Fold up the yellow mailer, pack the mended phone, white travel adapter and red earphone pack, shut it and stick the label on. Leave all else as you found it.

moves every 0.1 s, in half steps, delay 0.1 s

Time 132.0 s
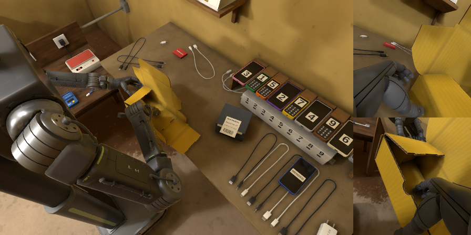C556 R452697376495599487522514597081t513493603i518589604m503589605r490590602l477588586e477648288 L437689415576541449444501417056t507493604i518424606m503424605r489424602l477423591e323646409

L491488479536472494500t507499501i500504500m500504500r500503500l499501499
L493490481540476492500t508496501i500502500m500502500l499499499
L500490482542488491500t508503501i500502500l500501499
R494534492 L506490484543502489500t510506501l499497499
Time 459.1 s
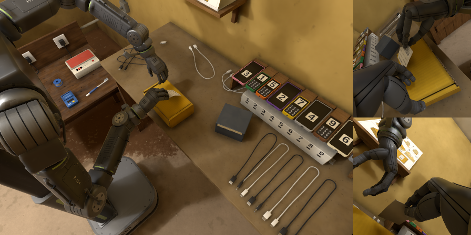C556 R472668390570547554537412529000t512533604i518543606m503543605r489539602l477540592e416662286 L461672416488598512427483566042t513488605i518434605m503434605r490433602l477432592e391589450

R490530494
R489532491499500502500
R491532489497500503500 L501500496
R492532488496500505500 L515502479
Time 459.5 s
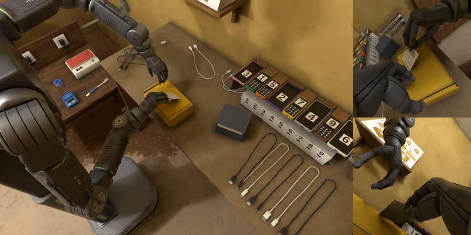C556 R471673390570547554538412529000t512533604i518543606m503543605r489539602l477540592e416662286 L461672416488598512427483566042t513488605i518434605m503434605r490433602l477432592e391589450

R492532488496500505500 L531506460
R493532489495500506500e503498497 L545510446
R495530491494500508500e503500497 L549510442
R498522493e501500498 L537508456
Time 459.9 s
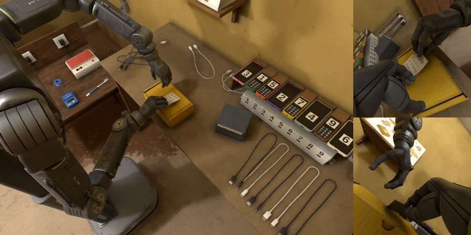C556 R470679388568551552540414531000t512533604i518543606m503543605r489539602l477540592e416662285 L467674410487598512427482567042t513488605i518434605m503434605r490433602l477432592e397591445

L520504473
hold
hold
hold
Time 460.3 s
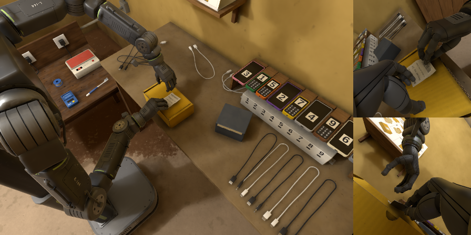C556 R470681387567553552542415532000t512533604i518543605m503543605r489539602l477540592e416662284 L470674407487598512427482566042t513488605i518434605m503434605r490433602l477432592e400592442

hold
R499500502t501504499 L510506482
R499498507 L521514468
L522524464
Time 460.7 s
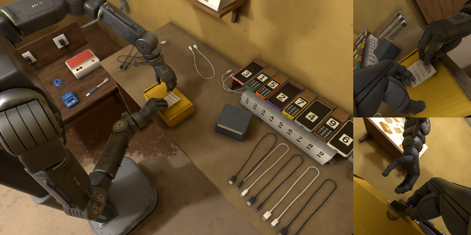C556 R470681388567553552542415532000t512533604i518543606m503543605r489539602l477540592e416662284 L471675406488598512427483567042t513488605i518434605m503434605r490433602l477432592e400592442

L519530471
L510532482
L505528491
L501524496
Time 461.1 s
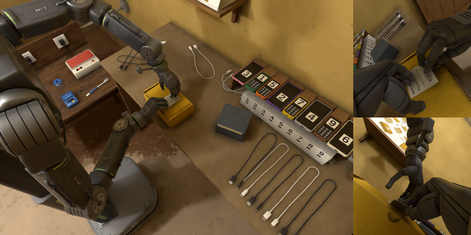C556 R470681388567553552542415532000t513533604i518543606m503543605r489539602l477540592e416662285 L474680401487598512427482566042t513488605i518434605m503434605r490433602l477432592e404596438

L498520499
L498514499
hold
Li500497501m500499501
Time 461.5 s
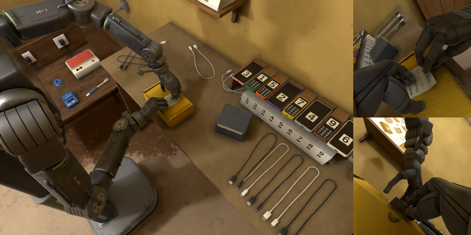C556 R470681389567553552542415532000t513533605i518543606m503542605r489540602l477540592e416662285 L475682401488599512427483567040t513488605i518436605m503435605r490433602l477432592e404598437

Lm500498501
Li500496501
Li500495501m500497501
Rt500503499m500499500 Li500494501
R498496499t500501500i500499500m500499500
R498492499t500499500i500501500m500501500r500501500l500501500 Li500493501m500496501
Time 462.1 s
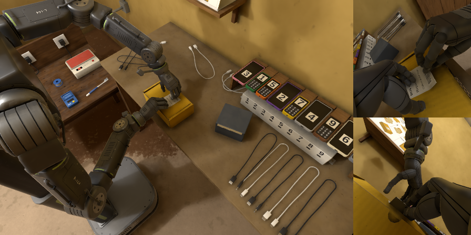C556 R470681389567553552542415532000t513532605i518543606m503542605r489540602l477540592e416662286 L475681401489599511427484567040t513488605i518436605m503435605r490433602l477432592e404599437

R497490497t500499500i500502500m500502500r500502500l500502500
R497488497t500499500i500503500m500503500r500503500l500503500 Li499493500
Rt500499499i501507501m500503500r500503500l500503500 Li499492500
R498492499500502500500t500497499i501511501m500507500r500507500l500507500 Lm500496501
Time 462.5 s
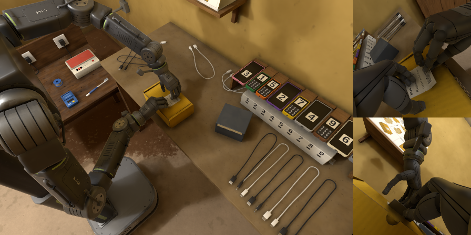C556 R470680389567553552542415532003t513528606i518542605m503544605r489542602l477542592e416662285 L475681401489599511427484567041t513488605i518435605m503434605r490433602l477432592e404599437

Rt500496498i500510500m500507500r500508500l500512500
R497496497i499507499m500506500r500508500 Li499491501m500495501
R492498494t500500498r500506500l500506500
R488498490l500502500
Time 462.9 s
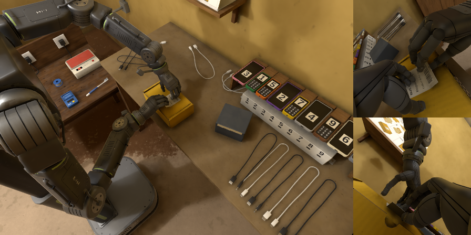C556 R470679389568553551542415532019t513521604i518552606m503552605r489552602l477554592e415662286 L474681401489599511427484567041t513488605i518435605m503434605r490433602l477432592e404599437

R485496487t500504499 Li500491500
R480496483
R474494481t500505499 Lm499496502
R474496481t500503500 Li499490501m499496502
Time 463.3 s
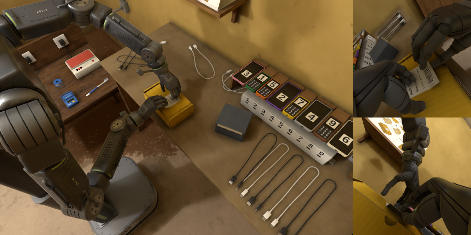C556 R468679387568553551542415532016t513524604i517553606m503552605r489553602l477554592e415662284 L474682401489599511427484567042t513488605i518434605m504433605r490433602l477432592e404599437

R477498481
R477498478500498500500t500501501
R479492466499492504500
R482484453499486507500 Lm500497501
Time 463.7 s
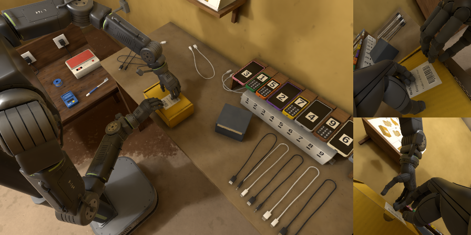C556 R464678384567553552542415532014t513526604i517553606m503553605r489553602l477554592e412661281 L474681401489599511427484567043t513488605i517433606m503433605r490433602l477432592e404599437

R485478443499480510500 Li500492500
R488476443501480511500
R491482458501484508500
hold
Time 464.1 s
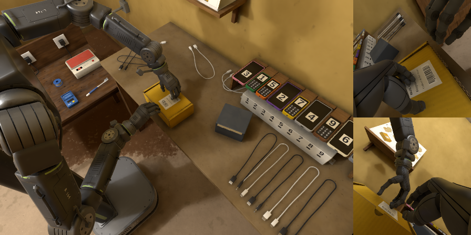C556 R461675376559557557543418537014t513526605i517553606m503553605r489553602l477554592e414656270 L474681401489599511427484567042t513488605i517433606m503433605r490433602l477432592e404599437

Li500492499
hold
hold
Li501493500
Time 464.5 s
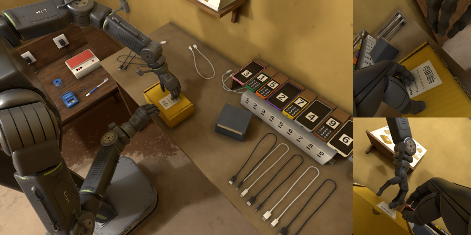C556 R460674374557557559543418538014t513526605i517553606m503553605r489553602l477554592e415654266 L474681401489599511427484567043t513488605i517432605m503433605r490433602l477432592e404599437

Lm500497502
hold
hold
Li500495501m500496502
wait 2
R516490477498490506500e530478468 L496498502i500496501
R530480452497482513500e556452437 L497486500e504482498
R541470433495474519500 L502482491
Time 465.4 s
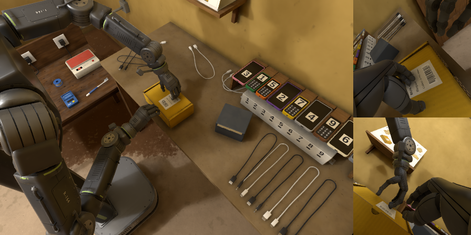C556 R461674373555558560543419539014t513526605i517553606m503553605r489553602l477554592e416653265 L474681401489599512427484567044t513488605i518430606m504432606r490433602l477432592e404599437

R543464424495472519500 L507480482i500502500
R543462421495470519500 L511488475i500505499m500502499
R539464426495472519500 L509500476m500503498
R528474448496478515500 L507516482
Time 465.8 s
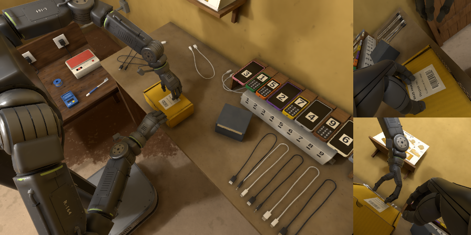C556 R468669361539565565545425548014t513526605i517553606m503553605r489553602l477554592e428640251 L476679398488598512427482567044t513488605i518432606m504431606r490433602l477432592e405596436

R515484473 L502526491
L500522497
L497510500
R497498500 L496496502
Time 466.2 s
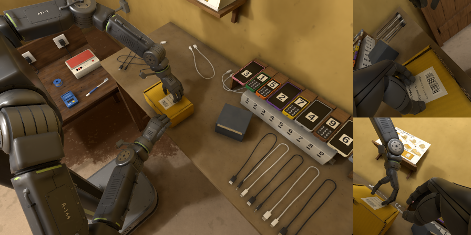C556 R471667356530568567545428553014t513526605i517553606m503553605r489553602l477554592e437628245 L477681397488599512427483567042t513488605i518434605m504434605r490433602l477432592e407599434

L493484499
L481480489
L465480476e487482518
L450490466e486492520
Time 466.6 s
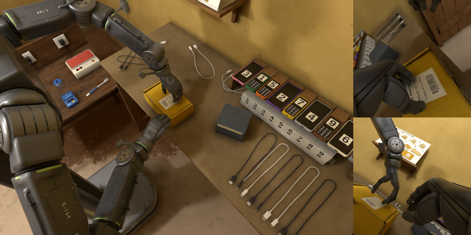C556 R471667356530568567545428553014t513526605i517553606m503553605r489553602l477554592e437628245 L476680396488598512427483566042t513488605i518433605m504433605r490433602l477432592e406597434

L447502463e485504518
L461516472e489516509
L476528485e492530504
L488524493e494530500
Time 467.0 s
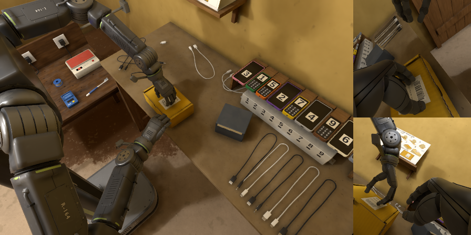C556 R471667356530568567545428553014t513526605i517553606m503553605r489553602l477554592e437628245 L469680391488598512427483566042t513488605i518433605m504433605r490433602l477432592e404596437

L494512498
L494494500
L493482502m500499501e494500508
L491476508
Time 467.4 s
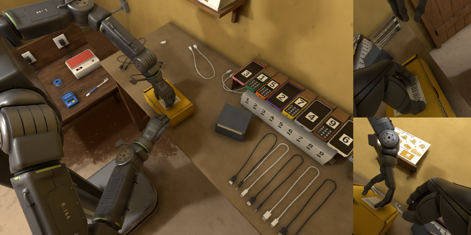C556 R471667356530568567545428553014t513526605i517553606m503553605r489553602l477554592e437628245 L468682390488599512427483566042t513488605i518434605m504433605r490433602l477432592e403599438

L486478514
L482488521
L479502524
L485518518
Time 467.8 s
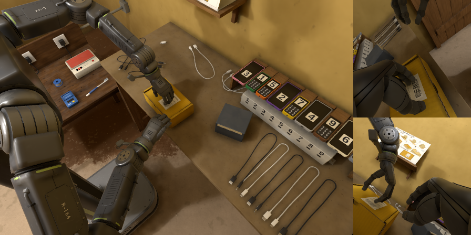C556 R471667356530568567545428553014t513526605i517553606m503553605r489553602l477554592e437628245 L466679393488598512427483566043t513488605i518433605m504433606r490433602l477432592e400598441

L489528509
L495524503
L496512502
L496496502
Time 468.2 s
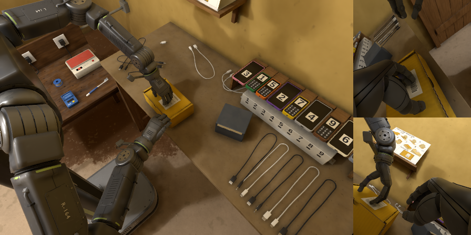C556 R471667356530568567545428553014t513526605i517553606m503553605r489553602l477554592e437628245 L466682394488599512427483566042t513488605i518434605m504434605r490433602l477432592e400600441

L495482503
L491478508
L486478514
L482488519
